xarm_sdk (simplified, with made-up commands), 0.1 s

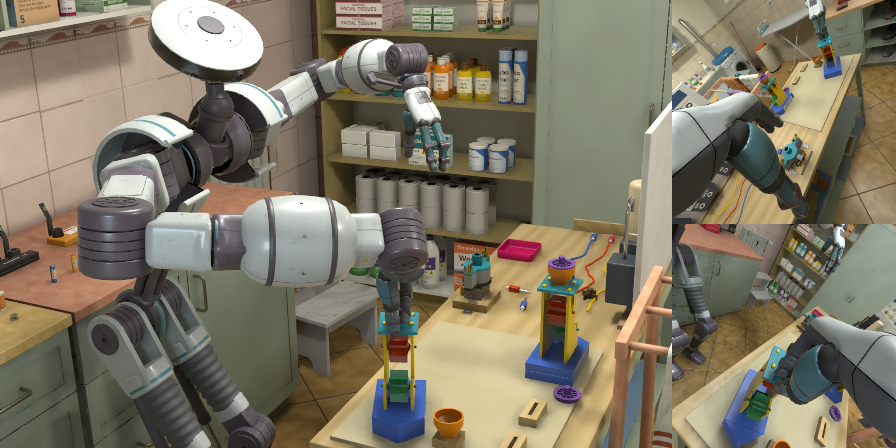R 623 -286 1070, -5 10 -99, -23 97 11, 1, tips 22 46 153, 30 66 155, 6 68 154. L 470 362 1195, 0 0 -100, -72 70 -1, 119, tips 22 14 152, 30 -130 154, 6 -130 154. Camera 1132 -1714 1784, -38 87 -33, 92 38 -4
right.set_servo_cartesian([622.5, -285.8, 1070.2, 173.8, -1.4, -166.5])
right.set_gripper_position(4)
right.move_thumb(21.9, 45.6, 153.2)
right.move_index(30.4, 65.7, 155.0)
right.move_middle(6.0, 67.6, 154.1)
left.set_servo_cartesian([469.6, 361.9, 1194.6, -179.7, 0.1, -134.2])
left.set_gripper_position(850)
left.move_thumb(21.5, 13.6, 151.9)
left.move_index(29.9, -129.6, 153.6)
left.move_middle(5.8, -130.2, 154.5)

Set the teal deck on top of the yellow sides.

right.set_gripper_position(0)
right.move_thumb(21.9, 46.6, 153.2)
right.move_index(30.4, 64.7, 155.0)
right.move_middle(6.0, 67.6, 155.1)
left.set_servo_cartesian([469.8, 361.7, 1194.5, -179.7, 0.1, -134.2])
